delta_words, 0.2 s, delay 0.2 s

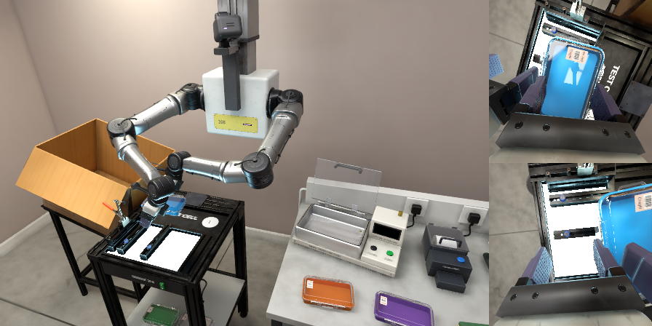R -384 732 967, -43 88 21, 27 -9 96, 70. L -353 705 1074, -48 88 -4, 14 13 98, 75. Base. Camera 902, -1 47 88, 100 3 0

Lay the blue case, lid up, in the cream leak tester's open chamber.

R right 5 up 1 away 5 tipaway 2 tipright 1 open 4 L down 2 near 10 tipnear 1 close 3 B498576474
